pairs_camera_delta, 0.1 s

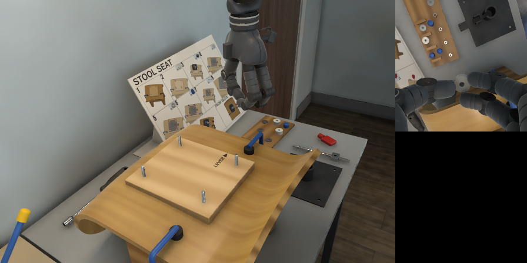R 109 -67 797, 7 83 55, 48 45 -75, 9, tips 0 -19 159, 15 17 161, -15 9 159. Base. Camera 625, -7 -84 -54

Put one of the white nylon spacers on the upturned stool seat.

position x=-17 y=+20 z=-51 rotation rx=-0.6 ry=+0.0 rz=-0.1 grip=-9 thumb thumb_x=+0 thumb_y=+6 thumb_z=-3 index index_x=+0 index_y=-5 index_z=-3 middle middle_x=+0 middle_y=-1 middle_z=+0 | base forward=+0 left=+0 turn_left=+0.0
